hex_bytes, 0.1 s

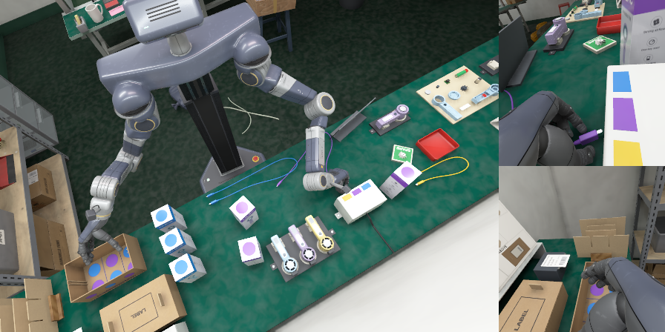R -598 865 113, 26 71 -66, -93 0 -36, 93, tips 15 -7 124, 21 101 125, 3 100 125, -13 101 122, -27 98 106. L 278 1096 401, 34 91 -23, -56 0 -83, 10, tips 15 -29 124, 15 -64 125, 6 -44 75, -10 -40 66, -21 -39 60. Base. Camera 1111, -11 90 43, 99 12 0

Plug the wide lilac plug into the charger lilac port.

802800804800800800085800800800800800800800800800800800800800800800800800800800800800F6F8017EE80180181C801800800800800800800800800800800800800
